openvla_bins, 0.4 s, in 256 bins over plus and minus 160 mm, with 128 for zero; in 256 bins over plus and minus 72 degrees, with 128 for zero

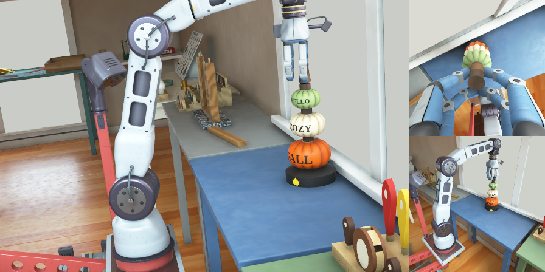R 237 -152 1403, 10 96 26, -22 28 -93, 19, tips 18 -18 146, 18 18 145, -18 6 141, -18 -5 141. Camera 512, -11 -96 -25

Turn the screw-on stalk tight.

136 125 136 136 211 150 9 128 128 128 128 128 128 128 128 128 128 128 128
